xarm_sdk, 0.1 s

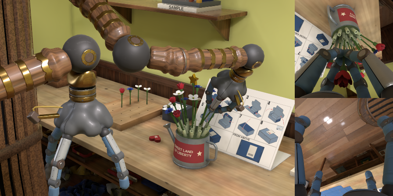R 497 -234 327, 0 0 -100, 0 100 0, 195, tips 0 -110 179, 109 0 179, 0 109 179, -109 0 179. L 562 462 272, -50 27 -82, -10 -96 -26, 0, tips 0 10 179, 10 0 179, 0 -9 180, -10 0 179. Camera 1037 -911 816, -46 82 -34, 87 49 2
right.set_servo_cartesian([496.8, -234.2, 326.8, 180.0, -0.1, 180.0])
right.set_gripper_position(850)
right.move_thumb(0.0, -109.6, 178.9)
right.move_index(109.4, 0.0, 179.0)
right.move_middle(0.0, 109.4, 179.0)
right.move_ring(-109.4, 0.0, 179.0)
left.set_servo_cartesian([562.3, 462.3, 272.2, -162.4, 30.3, 3.4])
left.set_gripper_position(0)
left.move_thumb(0.0, 10.1, 179.0)
left.move_index(10.3, 0.0, 178.8)
left.move_middle(-0.5, -9.2, 179.6)
left.move_ring(-9.5, 0.4, 178.9)

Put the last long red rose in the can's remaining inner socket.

right.set_servo_cartesian([496.9, -234.2, 326.8, 180.0, -0.1, 180.0])
left.set_servo_cartesian([562.5, 462.1, 268.9, -162.2, 29.9, 3.0])
left.move_thumb(0.0, 0.9, 173.7)
left.move_index(-1.0, -0.1, 172.6)
left.move_middle(-0.5, 3.7, 172.4)
left.move_ring(2.5, 1.1, 171.9)
